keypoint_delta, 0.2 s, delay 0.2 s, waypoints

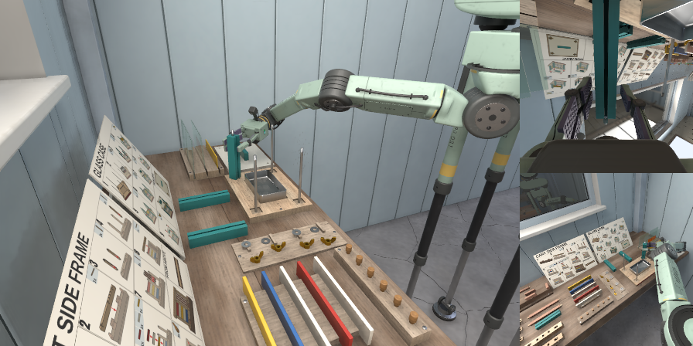R -89 390 975, -56 18 -81, 83 0 -56, 47. Base. Camera 1252, 0 45 89, 100 1 0

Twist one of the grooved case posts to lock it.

R483435474531615546530614545 B500500500
